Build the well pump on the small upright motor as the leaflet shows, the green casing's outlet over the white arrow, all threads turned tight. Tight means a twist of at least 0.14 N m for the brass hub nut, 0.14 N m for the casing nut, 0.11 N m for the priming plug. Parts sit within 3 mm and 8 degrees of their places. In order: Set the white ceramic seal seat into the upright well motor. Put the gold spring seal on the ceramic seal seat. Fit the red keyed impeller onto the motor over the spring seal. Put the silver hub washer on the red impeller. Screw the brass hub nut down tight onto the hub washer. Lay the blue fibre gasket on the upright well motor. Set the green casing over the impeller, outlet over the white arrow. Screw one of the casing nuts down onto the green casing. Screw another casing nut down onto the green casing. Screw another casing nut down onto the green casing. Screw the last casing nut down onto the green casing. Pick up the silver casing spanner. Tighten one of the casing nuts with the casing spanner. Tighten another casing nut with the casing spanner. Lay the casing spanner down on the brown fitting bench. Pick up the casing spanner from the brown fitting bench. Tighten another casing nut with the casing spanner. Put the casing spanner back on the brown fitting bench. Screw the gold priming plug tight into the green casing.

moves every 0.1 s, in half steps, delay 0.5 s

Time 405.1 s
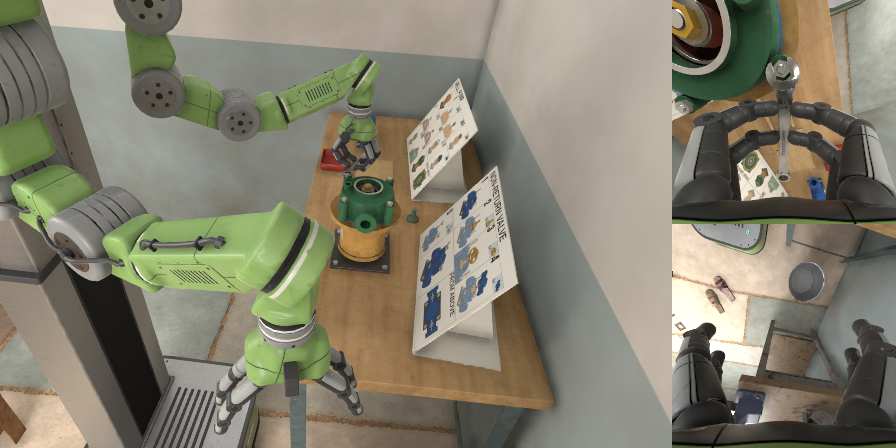C539 R490633326500600499599500515126t518418642i518582642m482582642r482418642e428596363 L521657512501600500411501546009t518513630i518488631m482488630r482512631e450611487

L498498510
L499498514
L500498516
L500496516
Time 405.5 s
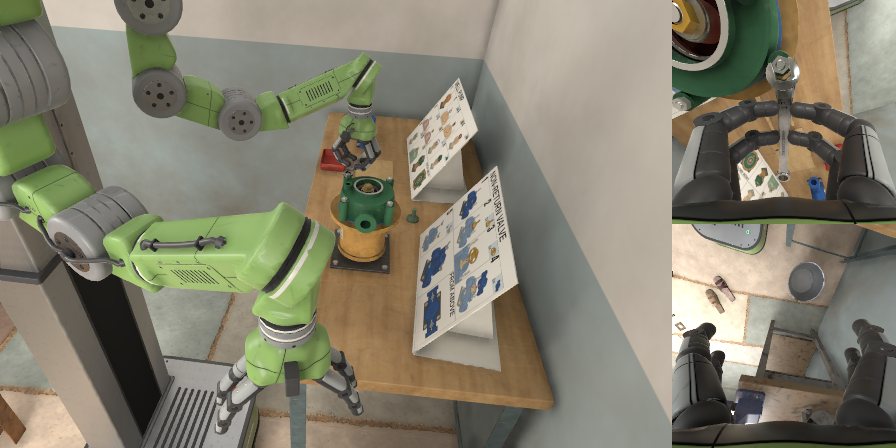C539 R491633326500600499599500515126t518418642i518582642m482582642r482418642e428596363 L521657512501600500411501546009t518513629i518488631m482488630r482512630e450611487

L501494513
L501494510
L499494508
L500490506
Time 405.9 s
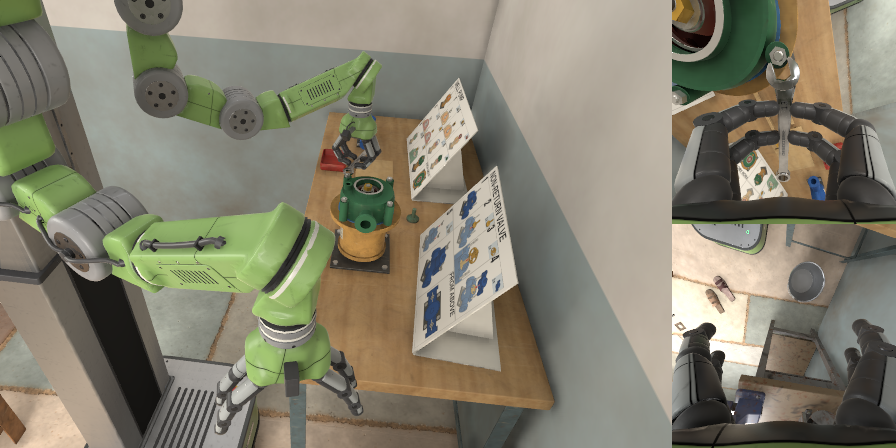C539 R491633326500600499599500515126t518418642i518582642m482582642r482418642e428596363 L522657515501600500411501546009t518513629i518488631m482488630r482512630e451611488

L498484501
L497480500
L497478500t501486492i499526476m499523487r499474476
L497480500
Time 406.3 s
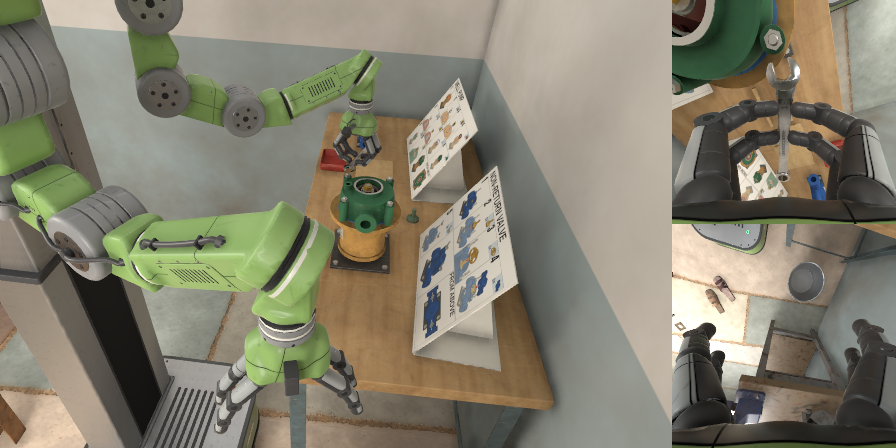C539 R490633326500600499599500515126t518418642i518582642m482582642r482418642e428596363 L522657517501600500411501546009t518513629i518488631m482488630r482512630e452610489

L497480500
L494480502
L491486508500504500500
L482518516500530500500
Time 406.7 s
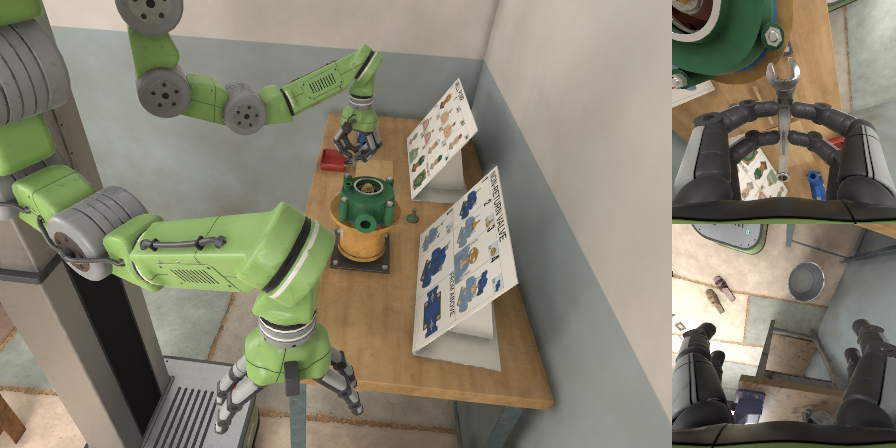C539 R490633326500600499599500515126t518418642i518582642m482582642r482418642e428596363 L522653518501600500411501546009t518513630i518488631m482488630r482512630e452608489

L476550524500558500500
L474564525500578500500
L474564522502592499500
L477558520502596499500
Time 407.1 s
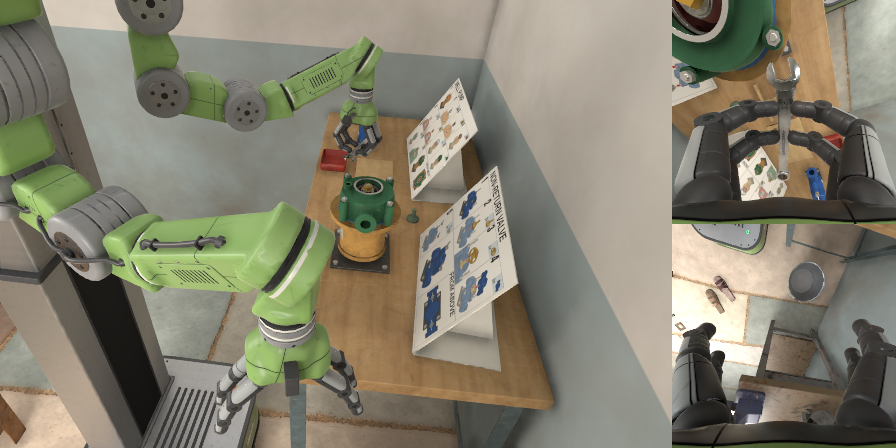C539 R490633326500600499599500515126t518418642i518582642m482582642r482418642e428596363 L522650518501600500412501547009t519513630i518488631m482488630r482512630e452607490

L479556518503596500500
L480552517502594499500
L481550514502594499500
L482550516502596499500
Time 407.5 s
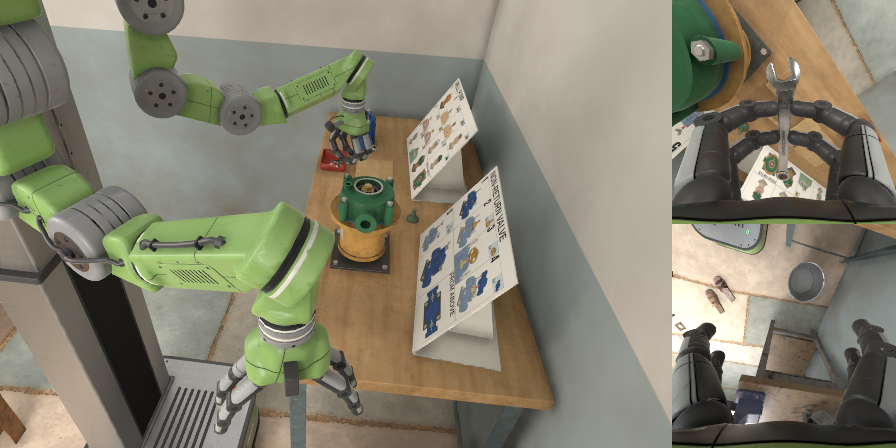C539 R490633326500600499599500515126t518418642i518582642m482582642r482418642e428596363 L517662524501600500451501587009t519513630i518488631m482488631r482512630e448611490

L480550517502596499500
L480550517502596499500
L479554518502594499500
L480556520502594499500
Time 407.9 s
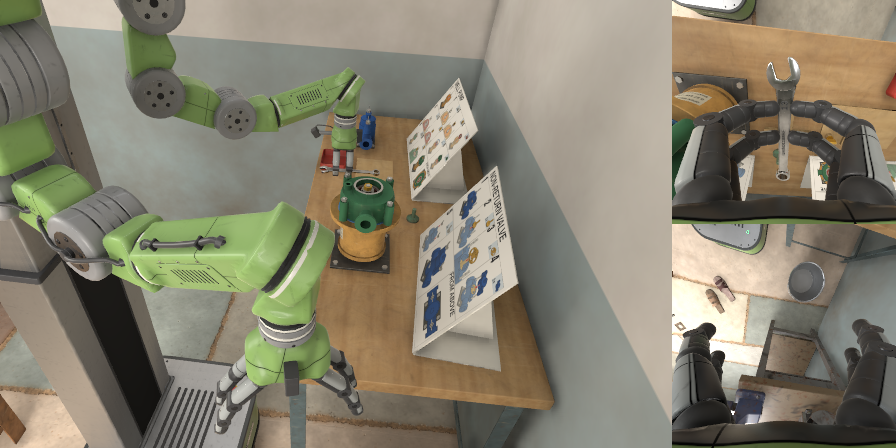C539 R490633326500600499599500515126t518418642i518582642m482582642r482418642e428596363 L513674527500600500521500598009t519513630i518488631m482488631r482512630e445613490

L477560520502594499500
L479564521502588499500
L480566517502574499500
L486556512502546499500
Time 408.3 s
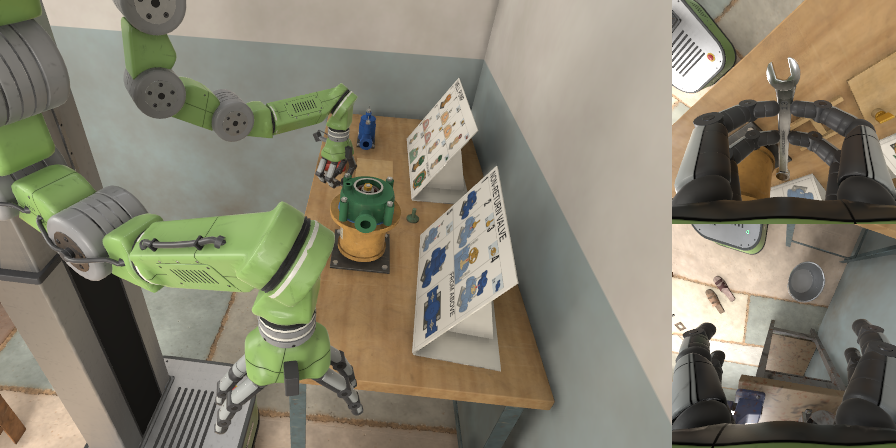C539 R490633326500600499599500515126t518418642i518582642m482582642r482418642e428596363 L509686531500600500581500559009t519513630i518488631m482488631r482512630e443615491

L491542505502518499500
L496522501502504499500
hold
hold
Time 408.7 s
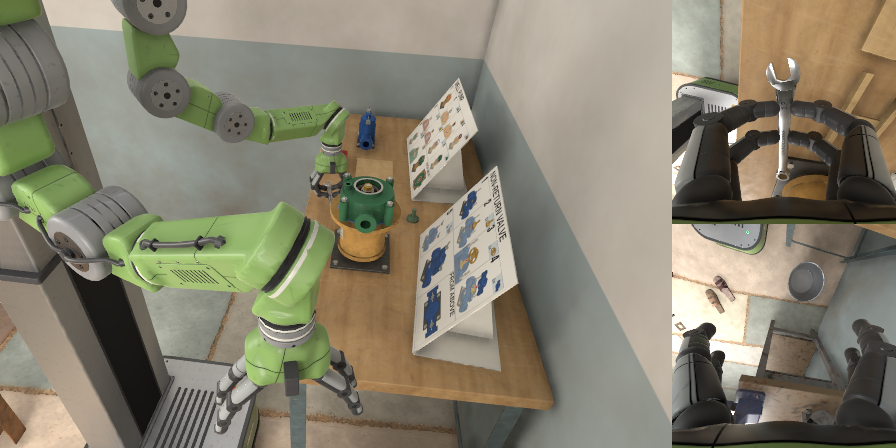C539 R490633326500600499599500515126t518418642i518582642m482582642r482418642e428596363 L505701536500600500600500498009t519513629i518488631m482488631r482512630e444617494

Lt499486493i500526475m500523485
L497498500e499512498
L497504500e500512500
L497510500
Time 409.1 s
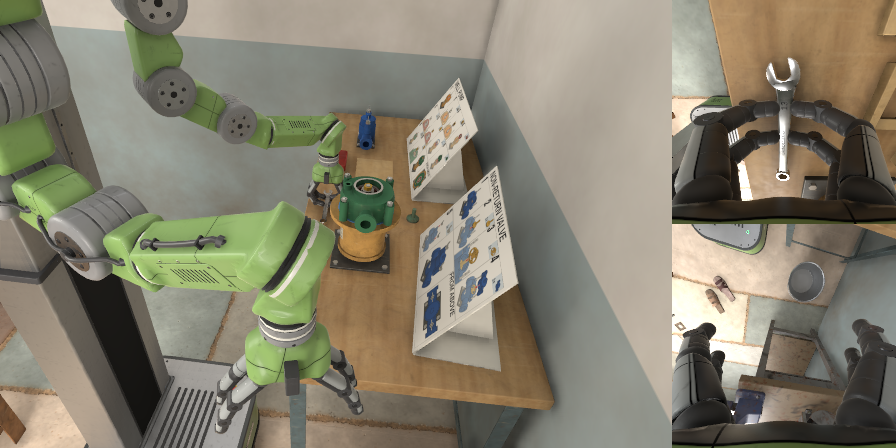C539 R491633326500600499599500515126t518418642i518582642m482582642r482418642e428596363 L504707537500600500599500489009t519513629i518488631m482488631r482512630e444618494

L498510501
L494512500
hold
L496502498500500500500
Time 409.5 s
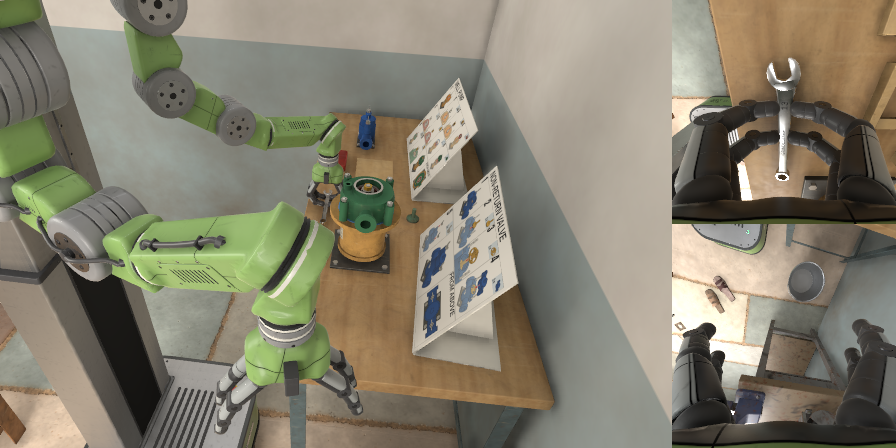C539 R490633326500600499599500516126t518418642i518582642m482582642r482418642e428597363 L503708536500600500599500490008t519513629i518488631m482488631r482512630e444620494

hold
hold
Lt500490495i500521482m500518491r500479484
Lt500496499i500508495m500507498r500492496
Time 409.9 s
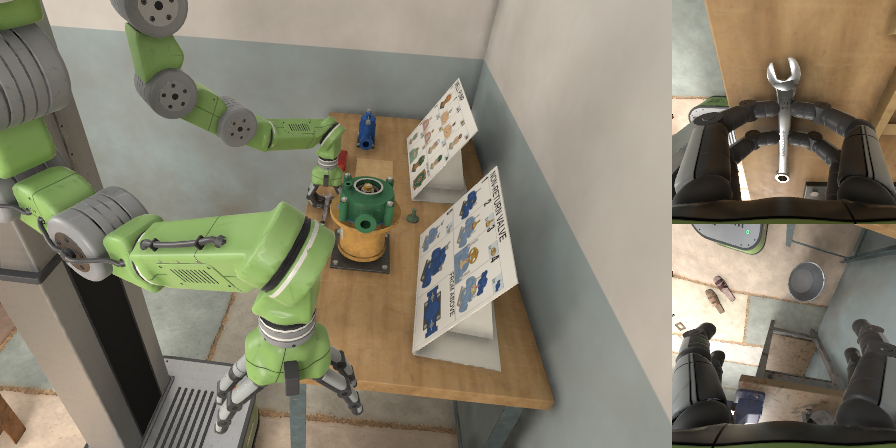C539 R490633326500600499599500515126t518418642i518582642m482582642r482418642e428596363 L503710537500600500599500490008t519513630i518488631m482488630r482512630e444620495

Lt500501500i500499500m500500501r500500501
Lm500499500r500501500
Lt500502499i500498500m500498500r500502499
Lt500503500i500497500m500497500r500503500
Lt500505500i500494500m500494500r500506500
Lm500494500
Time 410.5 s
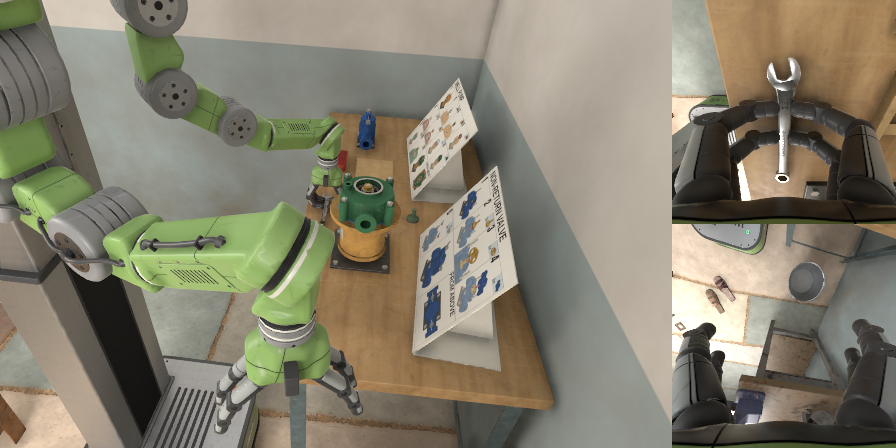C539 R490633326500600499599500515126t518418642i518582642m482582642r482418642e428596363 L503710536500600499599500490009t519513630i518488631m482488630r482512630e444620495

hold
Lt500500501
Lt500500501
hold
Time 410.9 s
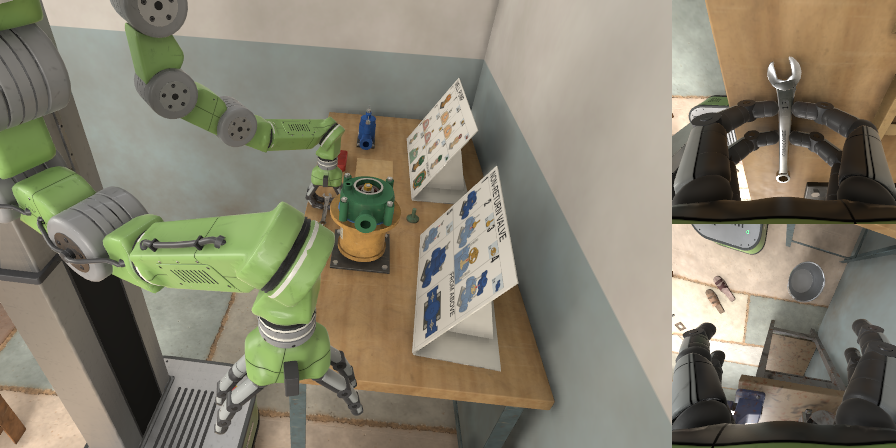C539 R490633326500600499599500515126t518418642i518582642m482582642r482418642e428596363 L503710536500600500599500490014t519516630i518486631m482486630r482515630e444620495

hold
L499478498
L500452497t500497500i500503500m500502500r500498500
L509430489t500498499i500503499m500502499r500498499
L521416476t500494497i500509496m500508496r500492496
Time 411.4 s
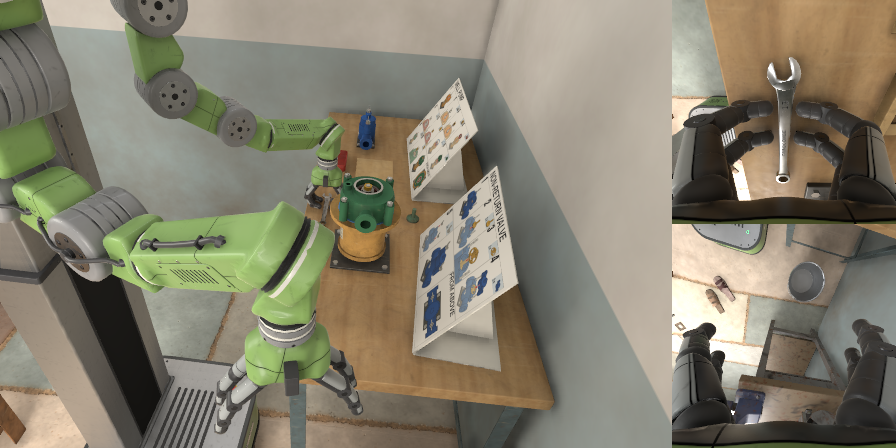C539 R490633326500600499599500515126t518418642i518582642m482582642r482418642e428596363 L503710536500600500599500490021t519519631i518481631m482481630r482519630e444620495

L535410464t500500499i500501500m500501500r500499500
L546408455498502501500t500497499i500506498m500505499r500495499
L552410450t500501502i500497502m500498503r500502503
L553412448r500501502
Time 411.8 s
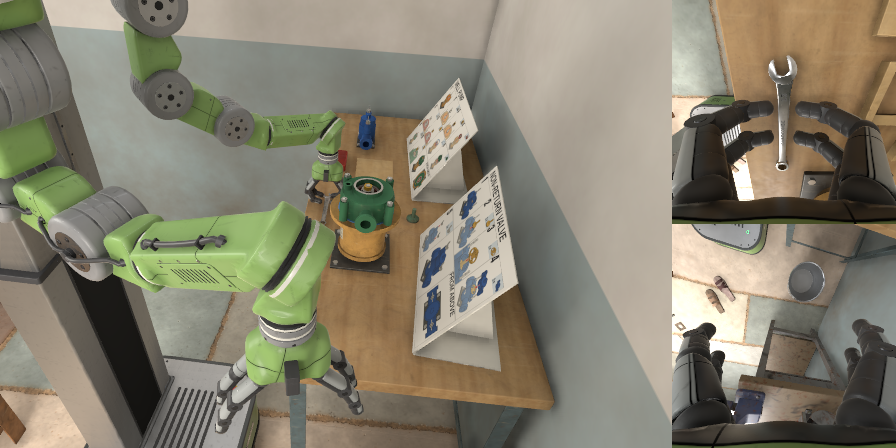C539 R490633326500600499599500515126t518418642i518582642m482582642r482418642e428596363 L504701536501600500599499490018t519517631i518483631m482482630r482518630e442619493

L553412448498502501500
L552412447m500499500
L552412447498502501500
L552414447
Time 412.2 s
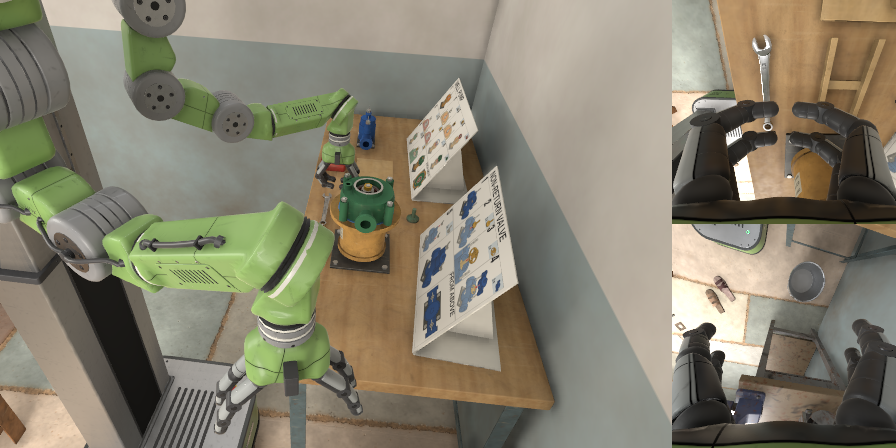C539 R490633326500600499599500515126t518418642i518582642m482582642r482418642e428596363 L514681527501600500599499489010t519514629i518488629m482486629r482514629e445613490

L549420452
L543428458500502500500
L532444467
L523460477
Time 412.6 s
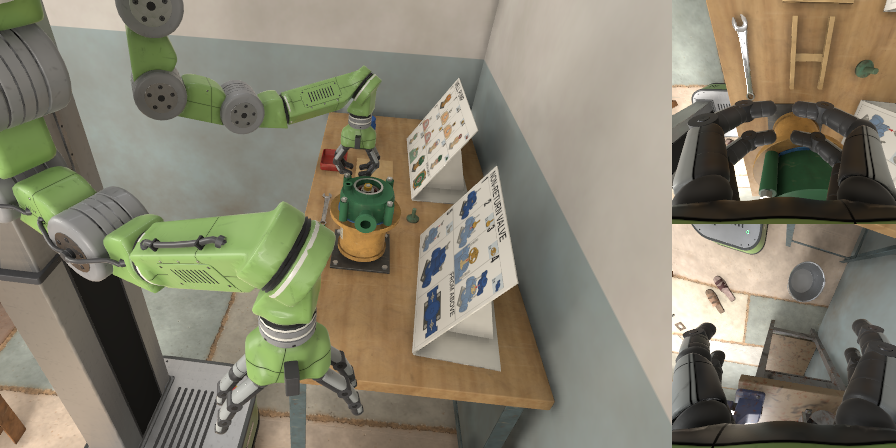C539 R490633326500600499599500515126t518418642i518582642m482582642r482418642e428596363 L526662515500600500599500488015t519515631i518484630m482484631r482515631e453606488

L509480489
L500492497
L497498500
hold
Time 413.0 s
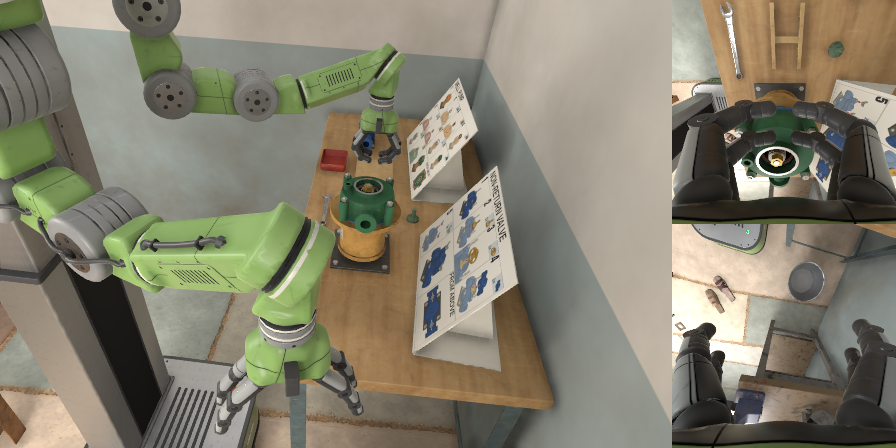C539 R491633326500600499599500515126t518418642i518582642m482582642r482418642e428596363 L535647506500600501599500487015t519515631i518484630m482484630r482515631e461597487

hold
B501507500
B502518500
B504530500
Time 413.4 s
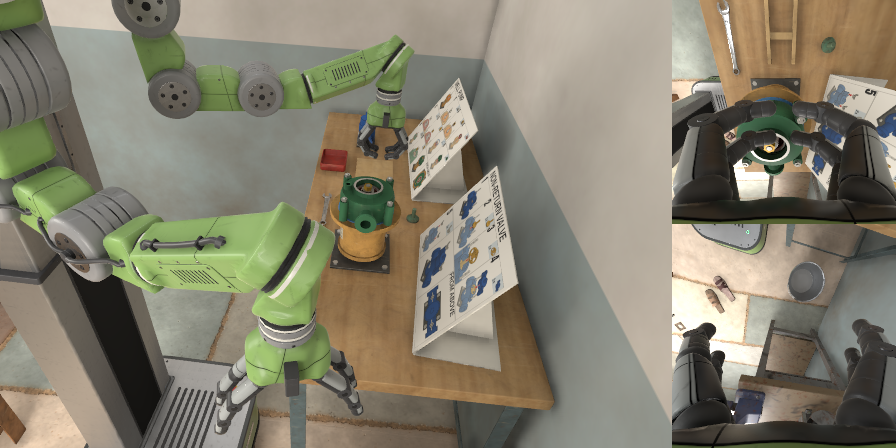C539 R490633326500600499599500515126t518418642i518582642m482582642r482418642e428596363 L537645504500600500599500487015t519515631i518484630m482484630r482515631e463596486

B506540500
B507549501
B507554501
B507555500
B507553500
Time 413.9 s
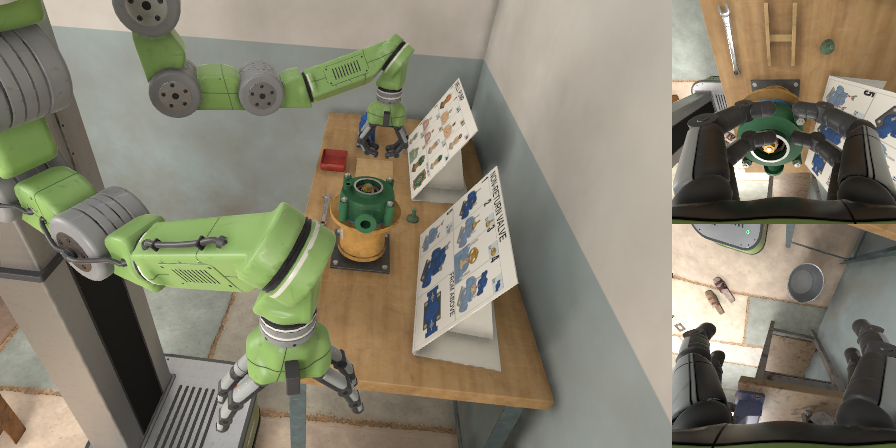C539 R491633329500600500599500515126t518418642i518582642m482582642r482418642e430596370 L538644507500600501599500487015t519515631i518484630m482484630r482515631e465596493

B507548500
B506541500
B504531500
B502519500
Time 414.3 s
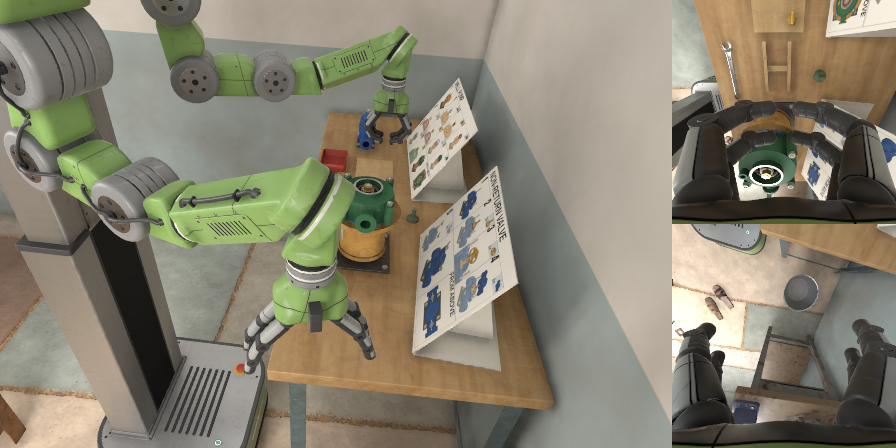C539 R498632353500600499599501516126t518418642i518582642m482582642r482418642e436596392 L544645532500600500599500487015t519515631i518484630m482484630r482515631e470596516

B501507500
hold
hold
hold
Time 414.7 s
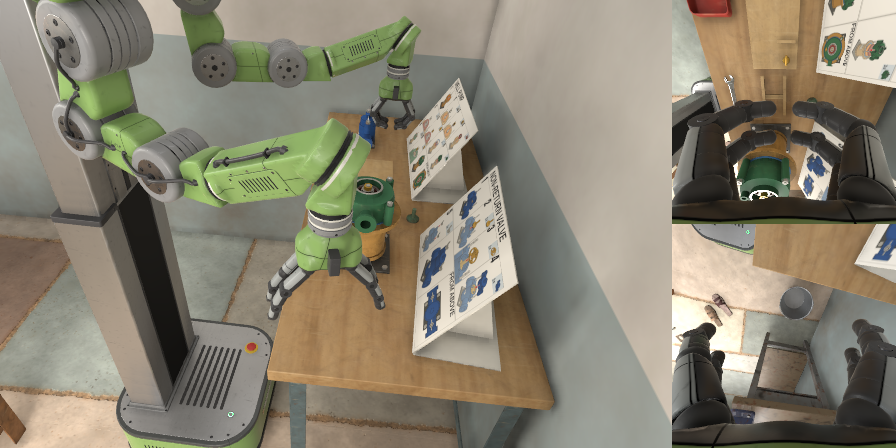C539 R503632372500600499599501516126t518418642i518582642m482582642r482418642e440596410 L549645551500600500599500487015t519515631i518484630m482484630r482515631e475596533

hold
hold
hold
hold
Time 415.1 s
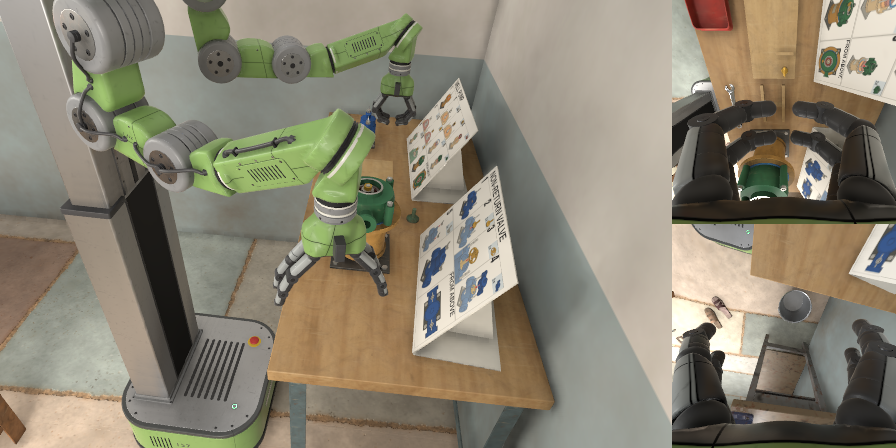C539 R503633374500600499599500516126t518418642i518582642m482582642r482418642e441596411 L549645553500600500599500487015t519515631i518484630m482484630r482515631e475596535

hold
hold
L497516500
L500540506
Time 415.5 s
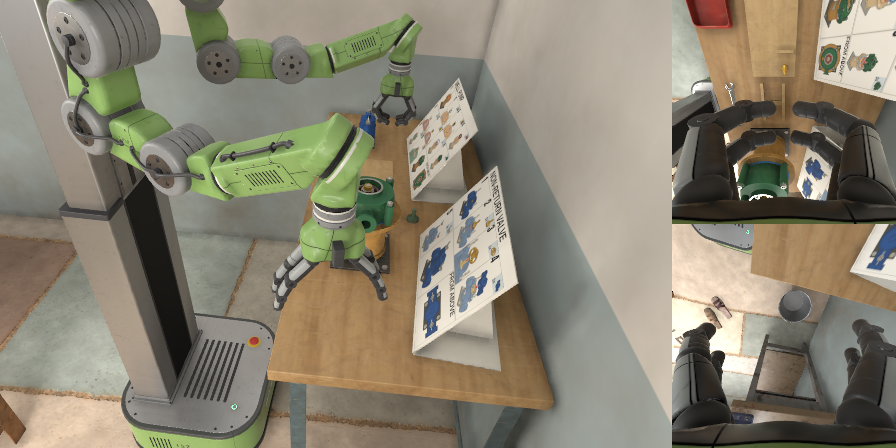C539 R503633374500600499599500516126t518418642i518582642m482582642r482418642e441596412 L550645553500600500599500487015t519515631i518484630m482484630r482515631e475596535

L501564507497500500500
L501582504496500501500
L497596503496500501500
L497602500496500498500
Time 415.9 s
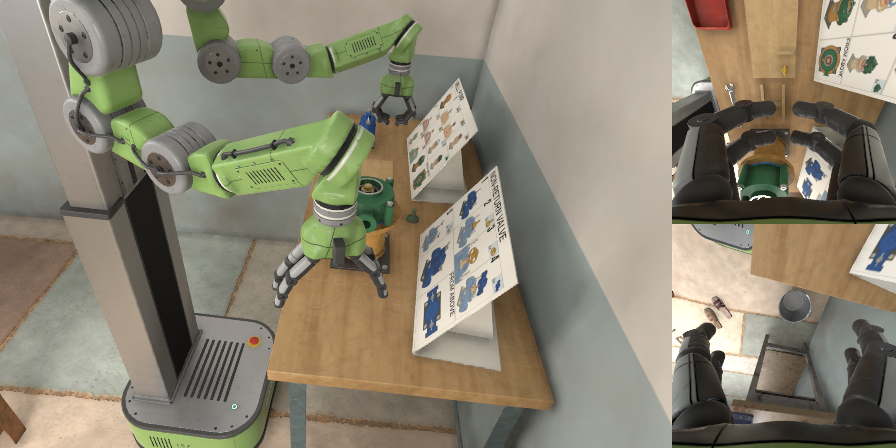C539 R503633374500600499599500516126t518418642i518582642m482582642r482418642e441596412 L550645553500600500599500487015t519515631i518484630m482484630r482515631e475597535

L497604500496498498500
L497602500496498498500
L497594500
L497582500497500497500
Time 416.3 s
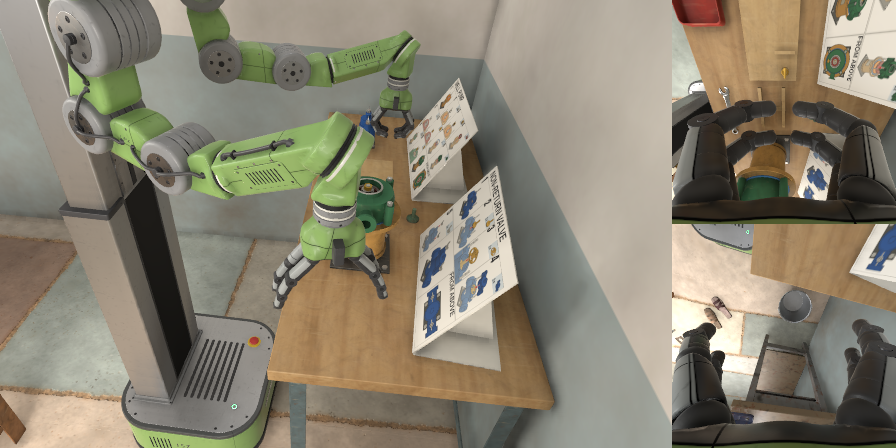C539 R503633374500600499599500516126t518418642i518582642m482582642r482418642e441596412 L550661554499600498599501487015t519515631i518484630m482484630r482515631e476603536

L498564501
L498546501
L499522498
hold
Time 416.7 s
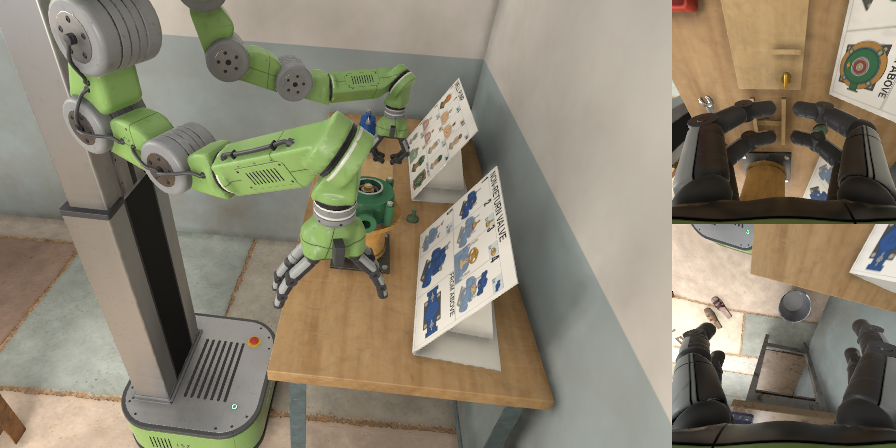C539 R503633374500600499599500516126t518418642i518582642m482582642r482418642e441596412 L550683554498600494599501488015t519515631i518484630m482484630r482515631e478610537

hold
hold
L498514501499500498500
L500532503
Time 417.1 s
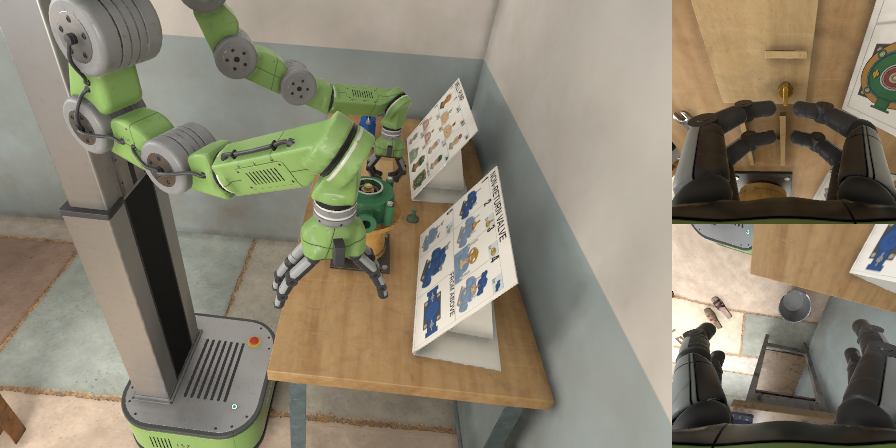C539 R503633374500600499599500516126t518418642i518582642m482582642r482418642e441596412 L550696554498600493599501488015t519515631i518484630m482484630r482515631e479611538

L500534503
L500524500t500497500i500503500m500503500r500497500
L497510500t500495500i500505500m500505500r500495500
Lt500495500i500505500r500495500
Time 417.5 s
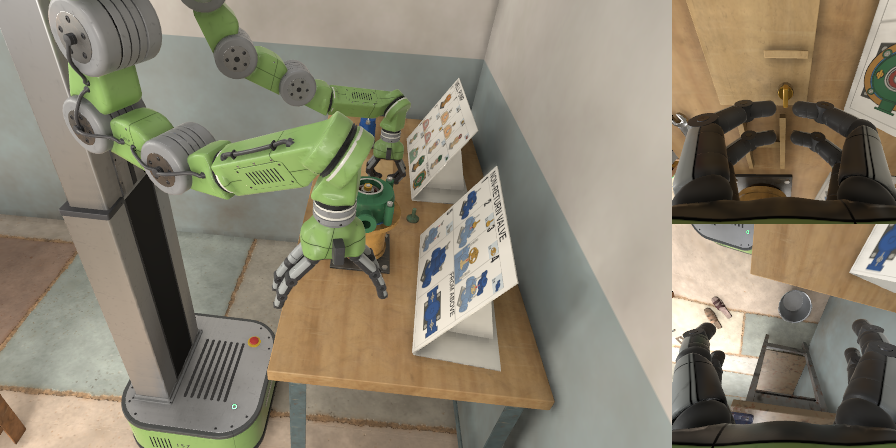C539 R503633374500600499599500516126t518418642i518582642m482582642r482418642e441596412 L550697554499600493599500488015t519515631i518484630m482484630r482515631e479612538

L497498500t500496500i500505500m500505500r500495500
Lt500497500i500505500m500505500r500495500
Lt500499500i500505500m500505500r500495500
Lt500502500i500500499m500505500r500495500
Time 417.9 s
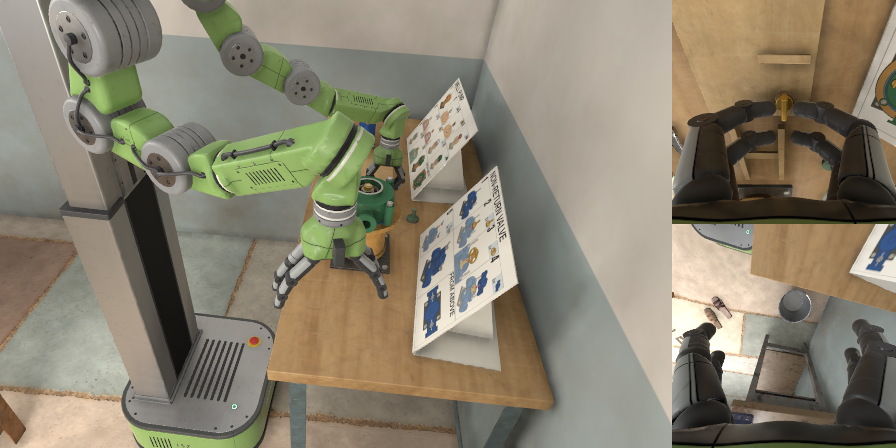C539 R503633374500600499599500516126t518418642i518582642m482582642r482418642e441596412 L550704554499600493599500488012t519514631i518485631m482485630r482514631e482612539

Lt500499499i500503498m500502499r500498499
Lt500495497i500506496m500505496r500495496
Lt500493495i500510494m500508493r500491493
Lt500493496i500510494m500508494
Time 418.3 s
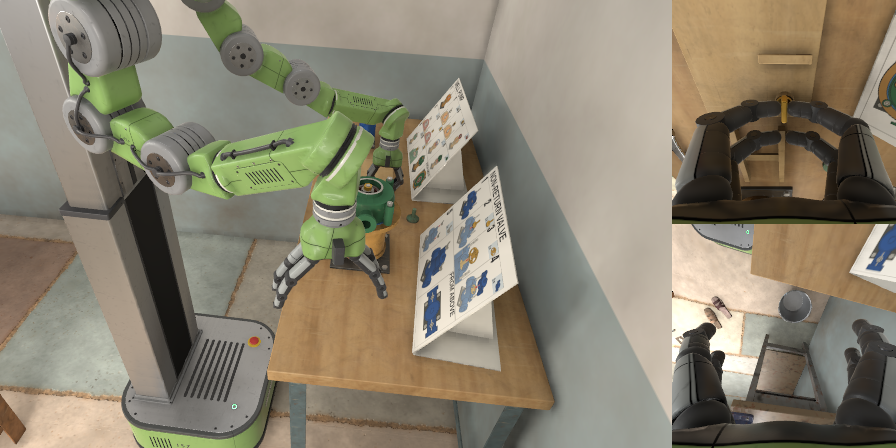C539 R503632374500600499599500516126t518418642i518582642m482582642r482418642e441596412 L550703554500600493599500488003t519510631i518490631m482491631r482508631e482612539

Lm500509495
Li500510495m500508496r500491495
hold
hold
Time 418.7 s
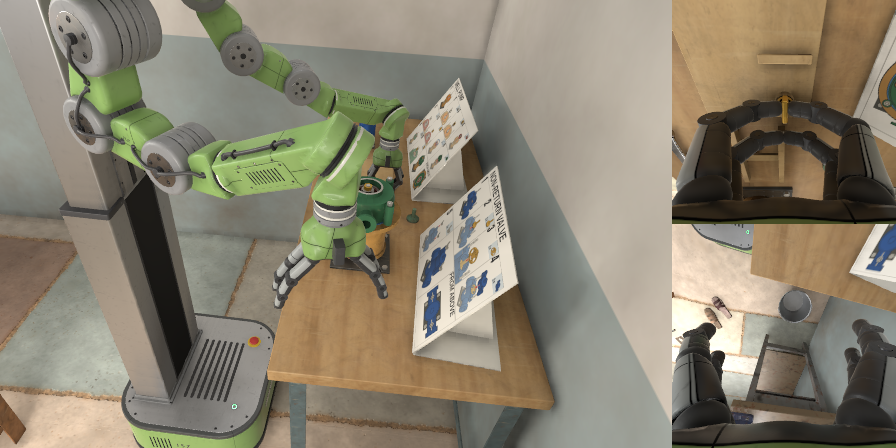C539 R503633374500600499599500516126t518418642i518582642m482582642r482418642e441596412 L550704554499600493599500488001t519509630i518492630m482494629r482506630e482612539

L497496500
hold
L499494498
L500492500
L498488501
L497482500
